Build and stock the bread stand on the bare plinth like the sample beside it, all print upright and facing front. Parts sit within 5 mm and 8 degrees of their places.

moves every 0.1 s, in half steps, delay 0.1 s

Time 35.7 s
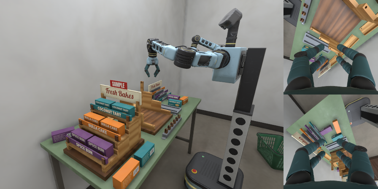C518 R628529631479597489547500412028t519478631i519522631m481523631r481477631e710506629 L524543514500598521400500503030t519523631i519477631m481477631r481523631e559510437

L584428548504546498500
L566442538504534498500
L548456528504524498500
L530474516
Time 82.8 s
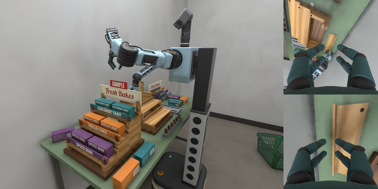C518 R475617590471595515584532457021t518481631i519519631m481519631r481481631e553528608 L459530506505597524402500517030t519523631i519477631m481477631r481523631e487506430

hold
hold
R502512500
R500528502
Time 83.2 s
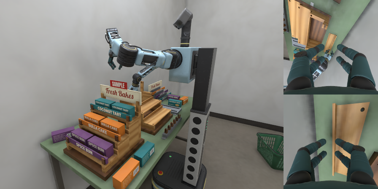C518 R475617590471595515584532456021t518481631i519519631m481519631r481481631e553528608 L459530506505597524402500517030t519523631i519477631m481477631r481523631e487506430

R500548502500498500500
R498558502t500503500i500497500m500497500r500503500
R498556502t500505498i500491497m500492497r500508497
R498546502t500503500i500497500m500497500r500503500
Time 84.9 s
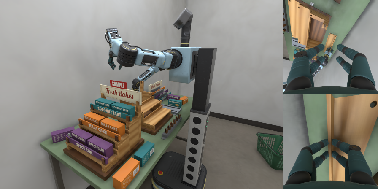C518 R474630591471595514584532457002t518490629i519508629m481508629r481490630e552537603 L459530506505597524402500517030t519523631i519477631m481477631r481523631e487506430

hold
R502484502
R502466500
R502440500500502500500
R502416500498502498500e502448526
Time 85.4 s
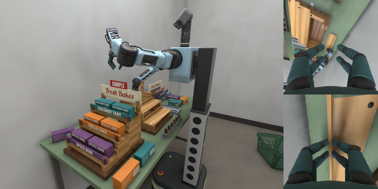C518 R474627591471595514584532457002t518491629i519508630m481509629r481491629e552535604 L459530506505597524402500517030t519523631i519477631m481477631r481523631e487506430

R502390500496504494500t500521488i500466476m500467477r500532477e500434526
R504368498494504490500i500465474m500466475r500531478
R504352494494504488500
R506344490492504488500t500519490m500465474r500530480
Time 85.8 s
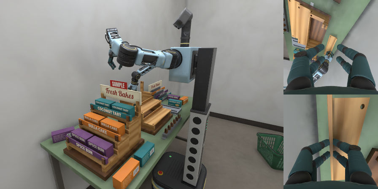C518 R474610591475596513584529455001t518492628i519509630m481510631r481493628e553526608 L459530506505597524402500517030t519523631i519477631m481477631r481523631e487506430

R506342486492506488500
R508340480492506486500e502428502
R510342472492506486500e496430492
R514344460490504486500e492430484
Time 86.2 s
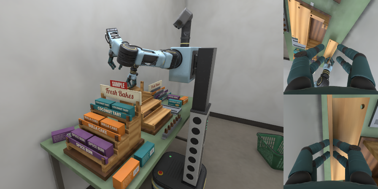C518 R475585588481598510585521451001t518492628i519509630m481510630r481493629e554514611 L459530506505597524402500517030t519523631i519477631m481477631r481523631e487506430

R518354444490504486500e490436476
R524364430492504486500e488442470
R532390408494504488500i500464473m500464473e484452464
R540414390494504490500e482460462
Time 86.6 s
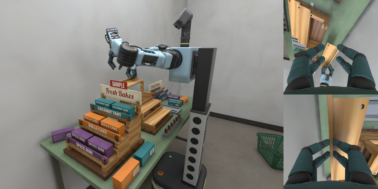C518 R478562579489599507585513448001t518492628i519509630m481510630r481493629e554503609 L459530506505597524402500517030t519523631i519477631m481477631r481523631e487506430

R551440376494504492500e484464462
R563456372496502494500
R579474372
R587488378498500496500
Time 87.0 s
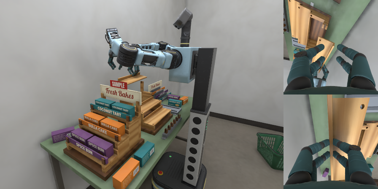C518 R485552560493600505584509446001t518492628i519509630m481510630r481493629e551496603 L459530506505597524402501517030t519523631i519477631m481477631r481523631e487506430

R585514386t500518491i500464472m500464472r500529480e488490474
R574542396
R550572416
R528596436
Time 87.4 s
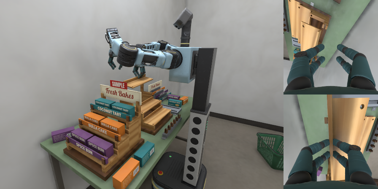C518 R498555541494600505584508446001t518492628i519509630m481510630r481493629e550494599 L459530506505597524402500517030t519523631i519477631m481477631r481523631e487506430

R506606464
R492606486e480548482
R486588500
R486568506
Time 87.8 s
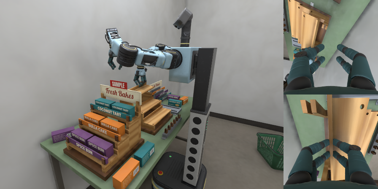C518 R498572535495600504584507446001t518492628i519509630m481510630r481493629e545501595 L459530506505597524402500517030t519523631i519477631m481477631r481523631e487506430

R492540506
hold
Ri500464471m500464471r500529481
hold
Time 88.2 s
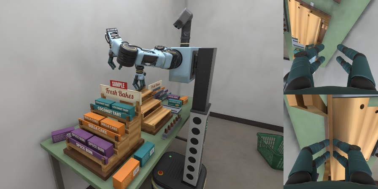C518 R497579536494600504584507447001t518492628i519509630m481510630r481493629e544505594 L459530506505597524402500517030t519523631i519477631m481477631r481523631e487506430

hold
Rt501518492
hold
hold
R502498502496502498500
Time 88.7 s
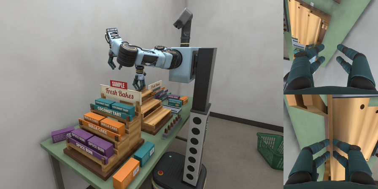C518 R497579536494600504584507446001t519492629i519509630m481510630r481493629e544505594 L459530506505597524402500517030t519523631i519477631m481477631r481523631e487506430

R498500502490504492500
R496502504486504486500
R496502504484504482500
R496502504486504484500
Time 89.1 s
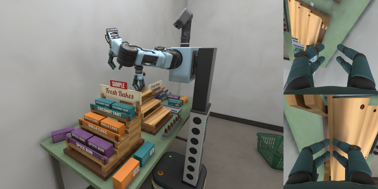C518 R496580536499600500583500445001t519492629i519509630m481510630r481493629e544507594 L459530506505597524402500517030t519523631i519477631m481477631r481523631e487506430

R496504504
R498506506t500517492i500463470m500463471r500528482
R498508504
R498508504
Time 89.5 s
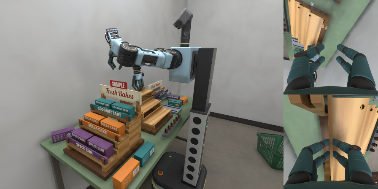C518 R495581537505600495582493444001t519492629i519509630m481510630r481493629e544510595 L459530506505597524402500517030t519523631i519477631m481477631r481523631e487506430

R500510502
R502510502
hold
hold
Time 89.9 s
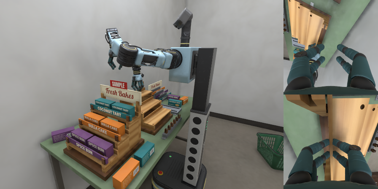C518 R495583537505600495582493444001t519492629i519509630m481510630r481493629e544511594 L459530506505597524402500517030t519523631i519477631m481477631r481523631e487506430

hold
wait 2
R502494500
R504492500500498500500
Ri500463469m500463470r500528483
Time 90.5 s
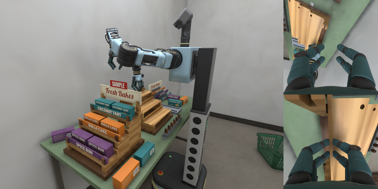C518 R495583537505600495582493444001t519492629i519509630m481510630r481493629e544511594 L459530506505597524402500517030t519523631i519477631m481477631r481523631e487506430

R504498502502498502500
R504504502
hold
hold
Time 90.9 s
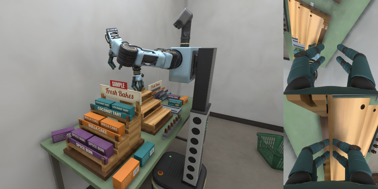C518 R495583537505600496583494445001t519492629i519509630m481510630r481492629e544511594 L459530506505597524402500517030t519523631i519477631m481477631r481523631e487506430

hold
Rt500516493i500464472m500465473r500527484
R504500500t500508497i500480489m500480489r500514494
Rt500499500i500501500m500501500r500499500
Rt500498500i500502500m500502500r500498500
Rt500496500i500504500m500504500r500496500
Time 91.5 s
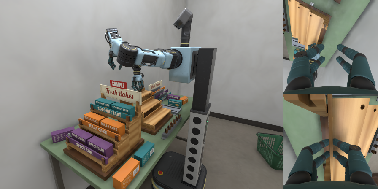C518 R495583537504600496583494445004t518491629i519511631m481511631r481491629e544511594 L459530506505597524402500517030t519523631i519477631m481477631r481523631e487506430

hold
hold
Rt500498501i500502500m500502500r500497501
Rt500497501i500503500m500502500r500496501
R502490500
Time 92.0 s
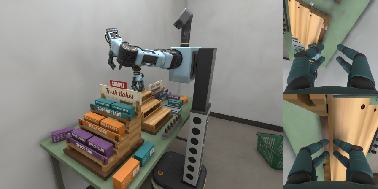C518 R495583537504600496583494445011t518487630i519514631m481515631r481487630e544511594 L459530506505597524402500517030t519523631i519477631m481477631r481523631e487506430

R502478500t500497501m500502500r500496501
R502464500t500492501i500507500m500507500r500492501
R504454500e502476500
R506452494e502474498
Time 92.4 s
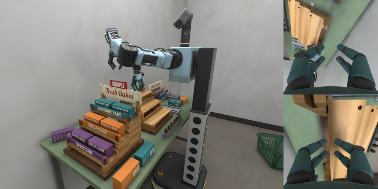C518 R495580537504600496583494445021t518481631i519519631m481519631r481482631e544510594 L459530506505597524402500517030t519523631i519477631m481477631r481523631e487506430

R512458486e500478494
R514466478e498484490
R516470474e496486486
R514474480
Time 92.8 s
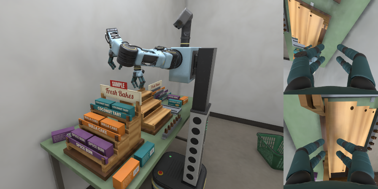C518 R496573535504600496583494445029t518477631i519523631m481523631r481478631e544506594 L459530506505597524402500517030t519523631i519477631m481477631r481523631e487506430

R510484488
hold
hold
hold
B499500500
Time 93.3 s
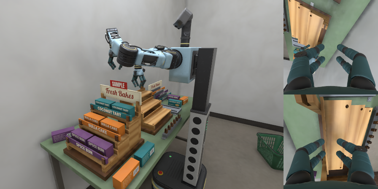C518 R497571533504600496583494445029t518477631i519523631m481523631r481478631e544505593 L459530506505597524402500517030t519523631i519477631m481477631r481523631e487506430

B494503500
B485509500
B474515500
B465520500
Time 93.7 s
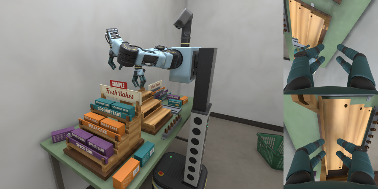C518 R498571531505600495583494445029t518477631i519523631m481523631r481478631e545505590 L460530505505597523402501517030t519523631i519477631m481477631r481523631e489506427

B457525500
B451529500
B446531500
B444532500
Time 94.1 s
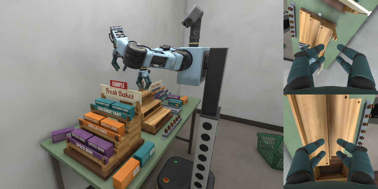C518 R509570511504600496583494445029t518477631i519523631m481523631r481478631e555505571 L471530485505597524402500517030t519523631i519477631m481477631r481523631e499506408

B444532501
B446531501
B449529500
B454526500
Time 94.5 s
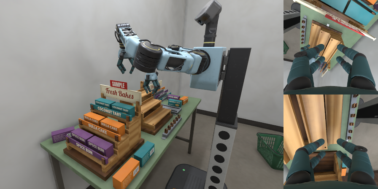C518 R522571486504600496583494445029t518477631i519523631m481523631r481478631e568505547 L484530460505597524401500517030t519523631i519477631m481477631r481523631e512506384

B461522500
B470518500
B480512500
B490506500
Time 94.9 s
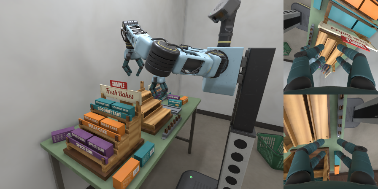C518 R532570467504600496583494445029t518477631i519523631m481523631r481478631e579505527 L494530441504597524401500517030t519523631i519477631m481477631r481523631e522506364

hold
hold
hold
hold
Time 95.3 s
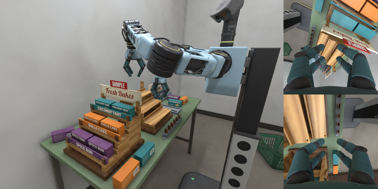C518 R533571467505600496583494445029t518477631i519523631m481523631r481478631e579505527 L494530440505597524401500517030t519523631i519477631m481477631r481523631e522506364

hold
hold
hold
hold
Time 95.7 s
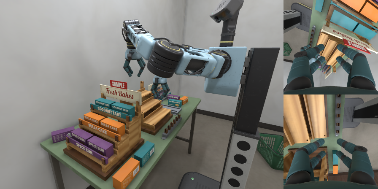C518 R533571466504600496583494445029t518477631i519523631m481523631r481478631e579505526 L495530439505597524401500517030t519523631i519477631m481477631r481523631e523506363

R506514496498500502500
R512530488496500504500 L504498500
R518554478494498508500
R524574468490498510500
